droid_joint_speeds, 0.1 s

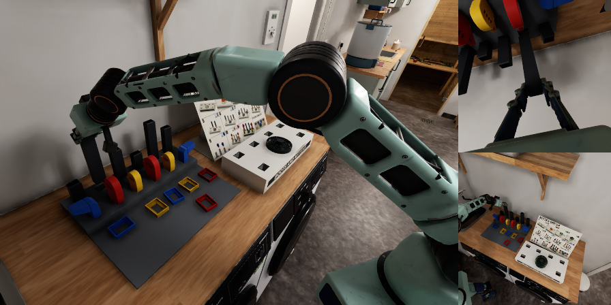R joints -57 52 -7 58 -19 25 33, 586 638 233, 60 43 -67, -59 81 0, 33. Torso joints 425. Base. Camera -52 450 604, 76 -29 -58, -29 -95 9

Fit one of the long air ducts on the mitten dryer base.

[0.19, -0.50, 0.21, 0.29, 0.07, 0.12, -0.33, 1.00, 0.001, 0.000, 0.000, 0.00]
